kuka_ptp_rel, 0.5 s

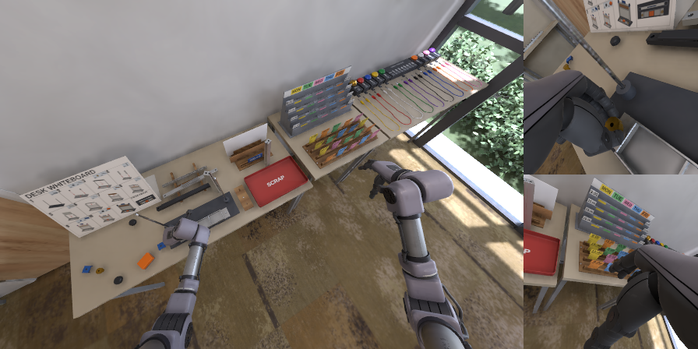R joints 8 35 117 30 -84 15, 500 -401 352, 0 0 -100, 100 0 0, 96, tips 15 -12 123, 26 105 124, 5 106 125, -16 106 122, -40 102 103. L joints -3 4 74 -34 -77 104, 350 405 47, 0 0 -100, 8 -100 0, 18, tips 16 -31 124, 22 -63 125, 5 -64 125, -11 -40 59, -27 -38 54. Torso joints 597. Base. Head 0 63. Camera 223 0 950, 45 0 -89, 0 -100 0

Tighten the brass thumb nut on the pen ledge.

R: PTP_REL {A1 0.07, A2 0.00, A3 -0.05, A4 0.00, A5 -0.01, A6 -0.03}
L: PTP_REL {A1 -13.27, A2 8.69, A3 11.50, A4 17.69, A5 34.12, A6 -51.40}
L: GRIP(2.8)
L: SET_thumb({thumb_x 0.6, thumb_y 1.4, thumb_z 1.0})
L: SET_index({index_x 0.0, index_y -1.0, index_z 0.0})
L: SET_middle({middle_x 0.0, middle_y -1.0, middle_z 0.3})
L: SET_ring({ring_x -0.2, ring_y -1.9, ring_z -2.3})
L: SET_little({little_x 0.0, little_y -0.6, little_z -1.1})
